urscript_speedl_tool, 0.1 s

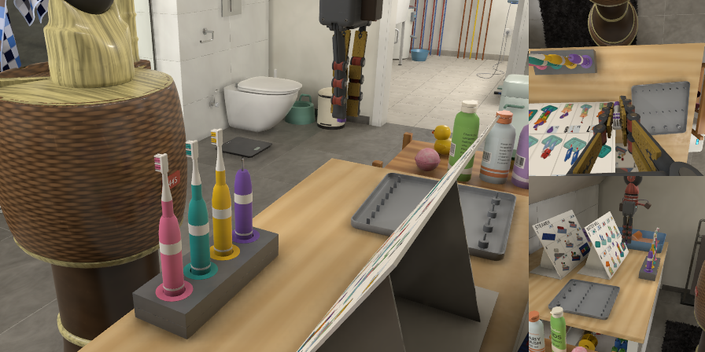R 120 215 792, 1 100 0, 50 -1 87, 11. Base. Camera 1262, 0 39 92, 100 0 0

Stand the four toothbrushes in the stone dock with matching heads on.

speedl(in_tool([0.191, -0.214, 0.001, 0.00, 0.02, 0.02]), a=5)
rq_move(255)
set_base([0.000, 0.000, 0.00])
